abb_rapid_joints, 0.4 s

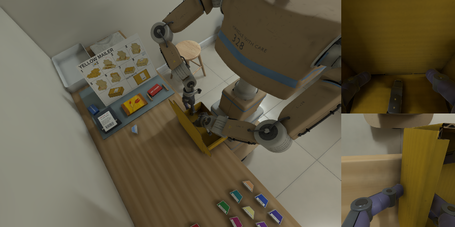R joints 68 21 -114 100 -47 -31 73, 317 -125 26, 15 17 -97, 4 98 18, 3, tips 0 1 144, 0 21 144. L joints 62 5 -115 71 -21 1 -31, 322 -65 28, -3 -63 -78, 100 -4 -1, 80, tips 0 48 146, 0 -48 147. Torso joints 620. Base. Camera 615 285 950, -19 -44 -88, -81 57 -11
T_ROB_R: MoveAbsJ [68.2,20.8,-114.3,99.5,-47.4,-31.4,73.2], vmax, fine, tool0;
T_ROB_R: g_MoveTo 2.9;
T_ROB_R: Set_thumb [0.0,1.3,143.8];
T_ROB_R: Set_index [0.0,20.8,144.4];
T_ROB_L: MoveAbsJ [61.9,5.0,-115.3,71.3,-20.7,0.9,-30.9], vmax, fine, tool0;
T_ROB_L: g_MoveTo 79.5;
T_ROB_L: Set_thumb [0.0,48.4,146.3];
T_ROB_L: Set_index [0.0,-47.8,146.7];
Set_torso [619.8];
Set_base [0.0,0.0,0.0];

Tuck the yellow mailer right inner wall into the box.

T_ROB_R: MoveAbsJ [68.5,14.6,-114.0,95.4,-55.8,-31.3,79.1], vmax, fine, tool0;
T_ROB_R: g_MoveTo 0.0;
T_ROB_R: Set_thumb [0.0,22.9,128.9];
T_ROB_R: Set_index [0.0,-11.3,127.9];
T_ROB_L: MoveAbsJ [54.7,1.6,-114.5,59.5,-12.0,9.7,-36.8], vmax, fine, tool0;
T_ROB_L: g_MoveTo 79.9;
T_ROB_L: Set_thumb [0.0,47.8,146.4];
T_ROB_L: Set_index [0.0,-47.6,147.1];
Set_base [0.0,-0.1,0.0];
